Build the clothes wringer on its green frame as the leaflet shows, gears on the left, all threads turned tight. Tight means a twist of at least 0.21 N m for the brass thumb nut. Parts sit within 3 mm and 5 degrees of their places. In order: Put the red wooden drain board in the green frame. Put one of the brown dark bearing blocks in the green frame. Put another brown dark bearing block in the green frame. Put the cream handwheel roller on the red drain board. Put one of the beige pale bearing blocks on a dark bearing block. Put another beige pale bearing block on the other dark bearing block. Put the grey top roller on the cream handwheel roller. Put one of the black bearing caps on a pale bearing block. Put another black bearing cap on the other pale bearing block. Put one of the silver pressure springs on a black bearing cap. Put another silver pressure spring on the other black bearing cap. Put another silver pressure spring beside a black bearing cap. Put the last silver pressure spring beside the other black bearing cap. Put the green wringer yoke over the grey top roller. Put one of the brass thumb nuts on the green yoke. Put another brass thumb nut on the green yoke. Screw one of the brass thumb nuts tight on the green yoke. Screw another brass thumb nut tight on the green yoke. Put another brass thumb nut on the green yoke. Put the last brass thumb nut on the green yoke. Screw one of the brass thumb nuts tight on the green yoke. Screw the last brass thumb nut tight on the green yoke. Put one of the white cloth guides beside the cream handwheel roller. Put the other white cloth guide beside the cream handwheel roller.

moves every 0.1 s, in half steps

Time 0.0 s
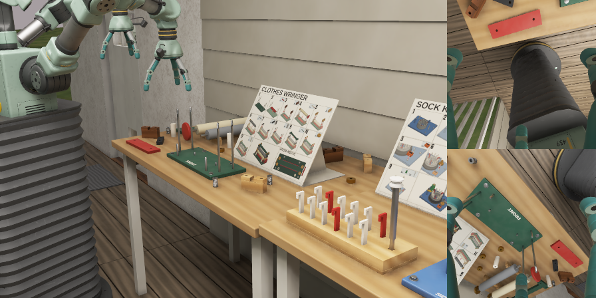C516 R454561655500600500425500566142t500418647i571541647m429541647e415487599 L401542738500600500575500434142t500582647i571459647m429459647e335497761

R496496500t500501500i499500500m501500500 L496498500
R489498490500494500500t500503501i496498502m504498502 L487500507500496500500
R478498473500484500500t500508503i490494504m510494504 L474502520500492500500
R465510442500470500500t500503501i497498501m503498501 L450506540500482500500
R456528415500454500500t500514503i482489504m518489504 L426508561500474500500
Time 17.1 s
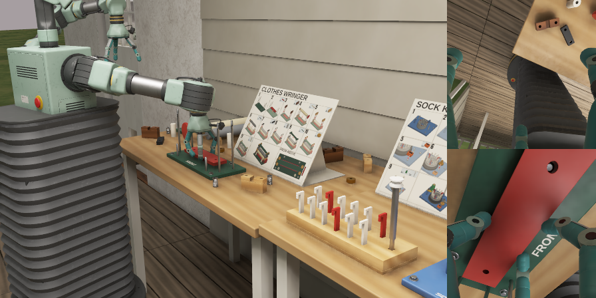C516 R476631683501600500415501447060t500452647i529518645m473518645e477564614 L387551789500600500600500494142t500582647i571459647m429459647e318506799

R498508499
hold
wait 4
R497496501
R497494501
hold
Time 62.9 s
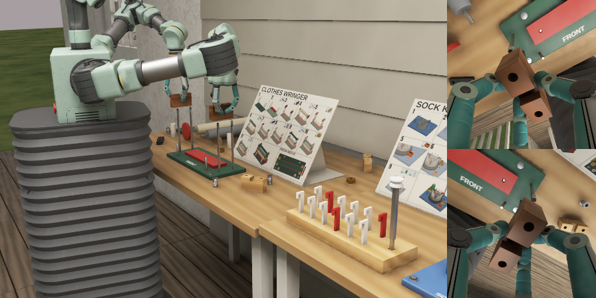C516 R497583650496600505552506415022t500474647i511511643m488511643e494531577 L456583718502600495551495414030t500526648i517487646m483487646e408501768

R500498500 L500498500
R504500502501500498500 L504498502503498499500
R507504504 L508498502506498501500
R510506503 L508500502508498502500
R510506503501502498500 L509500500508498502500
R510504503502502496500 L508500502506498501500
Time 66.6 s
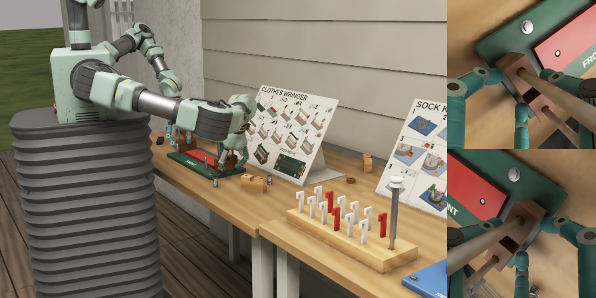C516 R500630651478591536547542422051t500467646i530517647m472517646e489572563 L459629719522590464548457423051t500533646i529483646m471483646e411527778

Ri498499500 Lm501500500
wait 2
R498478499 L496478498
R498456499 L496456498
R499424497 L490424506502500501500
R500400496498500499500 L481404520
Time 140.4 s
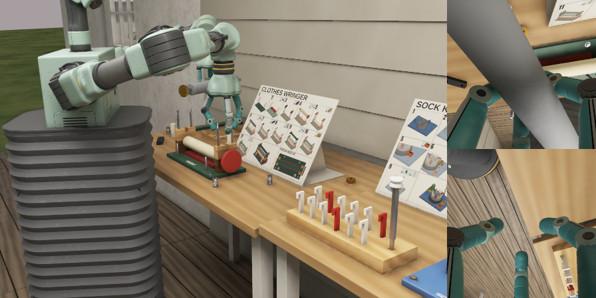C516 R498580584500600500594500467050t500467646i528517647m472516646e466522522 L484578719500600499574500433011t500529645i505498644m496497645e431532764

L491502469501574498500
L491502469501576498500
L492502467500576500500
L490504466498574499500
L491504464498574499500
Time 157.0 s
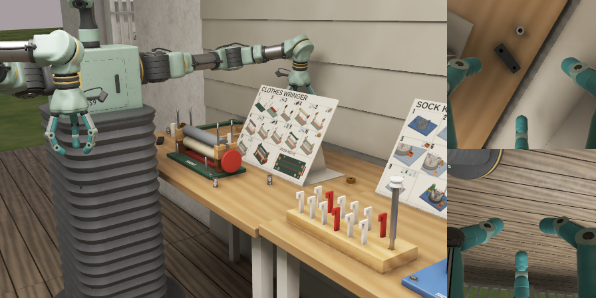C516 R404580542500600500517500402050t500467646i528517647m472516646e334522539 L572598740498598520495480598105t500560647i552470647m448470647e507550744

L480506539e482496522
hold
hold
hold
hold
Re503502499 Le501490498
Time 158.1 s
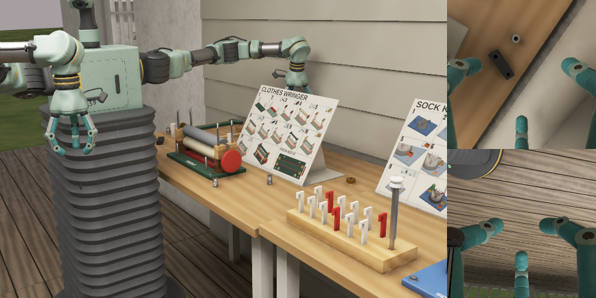C516 R405581542500600500517500402050t500467646i528517647m472516646e334522539 L571599743498598520490479597105t500561647i552470647m447470647e503543747

Le501462494
Le503456490
Le504456488
Le505456487
Le503458486
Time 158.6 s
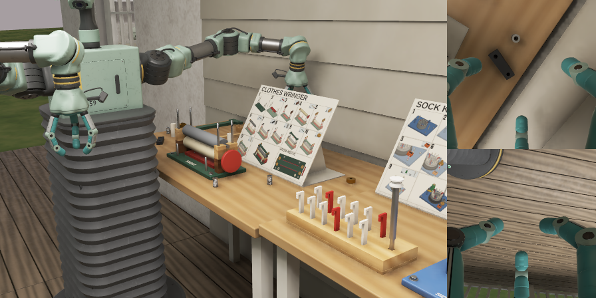C516 R405580542500600500517500402050t500467646i528517647m472516646e334522539 L571599743498598520490479597105t500561647i552470647m447470647e503534746

Le504460484
Le506458480
Le506458479
Le508458475
Le509460473
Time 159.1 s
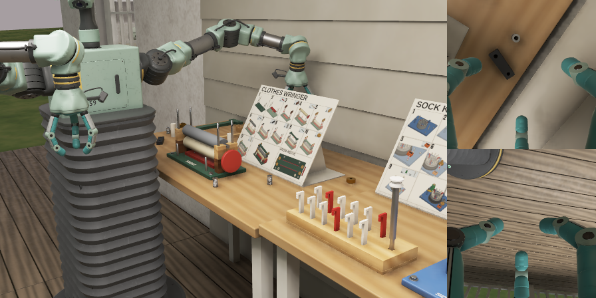C516 R405580542500600500517500402050t500467646i528517647m472516646e334522539 L571599743498598520490480597105t500561647i552470647m447470647e504525742

Le509458469
Le511458465
L496496500e513458462
Le514460460
Le515464458
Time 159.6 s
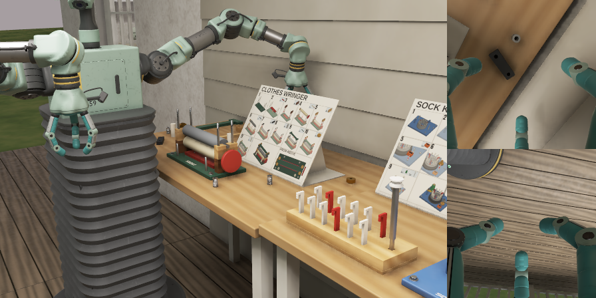C516 R405580542500600500517500402050t500467646i528517647m472516646e334522539 L571599743498598520490480597105t500561647i552470647m447470647e506516735

Le516468456
Le516470455
Le518474451
Le519476449
Le518480451
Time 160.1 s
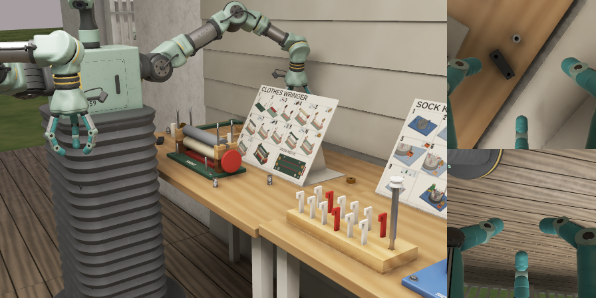C516 R405581542500600500517500402050t500467646i528517647m472516646e334522539 L571599743498598520490480597105t500561647i552470647m447470647e509509726

hold
hold
L497496501500500500500
hold
L497496501
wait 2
L497506501
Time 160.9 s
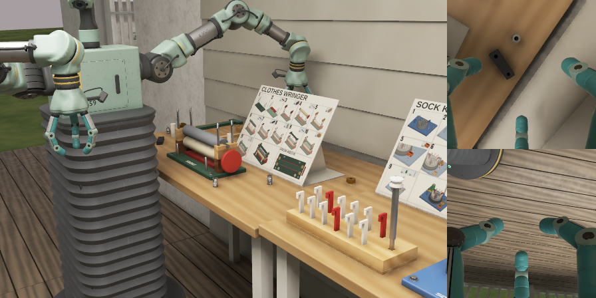C516 R405580542500600500517500402050t500467646i528517647m472516646e334522539 L571598743498598520490479597105t500561647i552470647m447470647e510507722

L497522501
L497546501
L497566501
L496582498
L496588498
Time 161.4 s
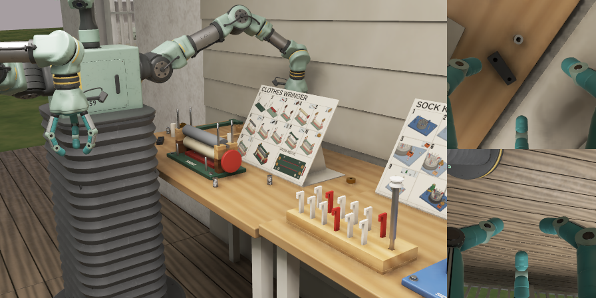C516 R405580542500600500517500402050t500467646i528517647m472516646e334522539 L571608743497598520490479597105t500561647i552470647m447470647e513513723

L496588498501500498500
L497586501
L497576501
L497562501
L497540501
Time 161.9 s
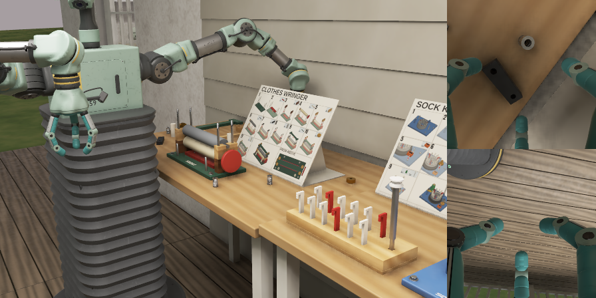C516 R405580542500600500517500402050t500467646i528517647m472516646e334522539 L571626743498598521490479597105t500561647i552470647m447470647e517525724

hold
hold
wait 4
L498496499
hold
hold
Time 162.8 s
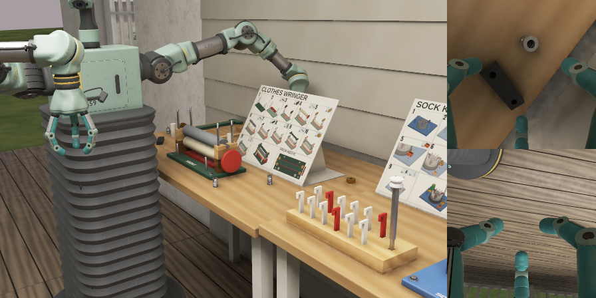C516 R405580542500600500517500402050t500467646i528517647m472516646e334522539 L571629743498598521490479597105t500561647i552470647m447470647e517527724

hold
L499508502
L499520502
L499528502
L499526502
L498520504
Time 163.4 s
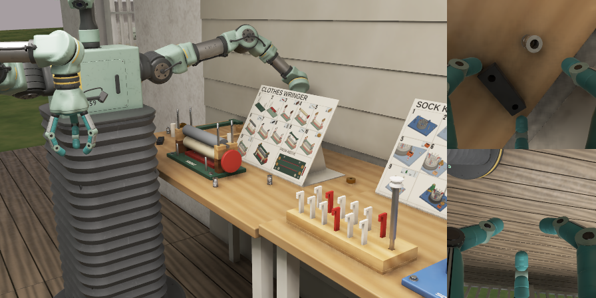C516 R405580542500600500517500402050t500467646i528517647m472516646e334522539 L571633743498598521490479597105t500561647i552470647m447470647e518530724

L496516503
L496510500
hold
hold
Lt500495500i496502500m504501500
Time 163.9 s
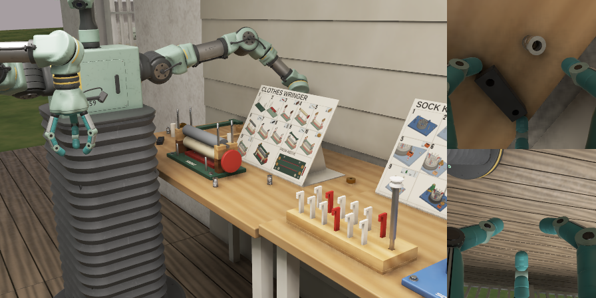C516 R404580542500600500517500402050t500467646i528517647m472516646e334522539 L571635743498598521490479597104t500560647i552470646m447471647e518532725

Lt500490500i495502500m509504500
hold
Lt500499500i495502500m505502500
Lt500502500i495503500m504502500
Lt500501500i499500500m503501500
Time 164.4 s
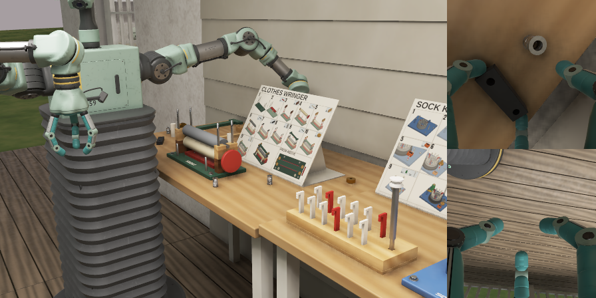C516 R405580542500600500517500402050t500467646i528517647m472516646e334522539 L571636743498598521490479597092t500554647i548473646m454474647e518532725

Lt500498500m501500500
Lt500496500
Li493503500m506503500
Lt500488499i480511498m519511498
Lt500478496i467518493m532518492
Lt500481496i469516493
Lt500510501i498497500m500496500
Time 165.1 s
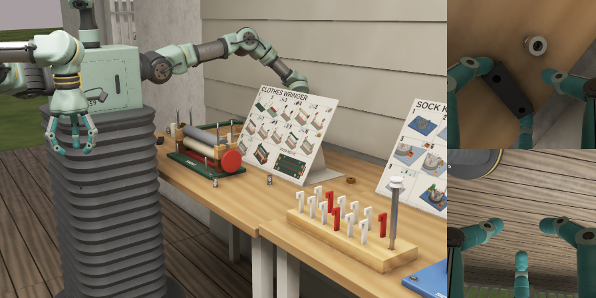C516 R405580542500600500517500402050t500467646i528517647m472516646e334522539 L571636743498598521490479597069t500532644i546483646m456485646e518532725

Li497491501m499491501
Li497489501m500490501
Lm502493500
Li496495500m505494500
Lm506495500
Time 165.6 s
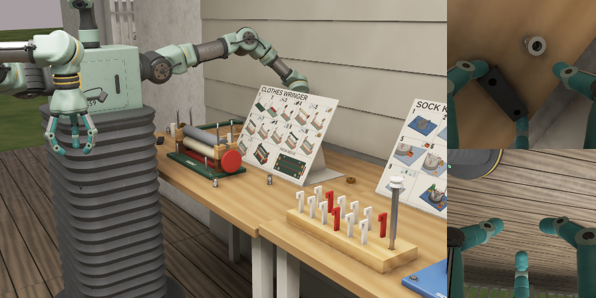C516 R405580542500600500517500402050t500467646i528517647m472516646e334522539 L571635743498598521490479597089t500550647i546474647m453473647e518532725

Li495497500m506497500
Li495499500m507498500
Li494500500m507500500
Lm508501500
Li493501499
L497488501m509502499
L497470501i492502499m509503499
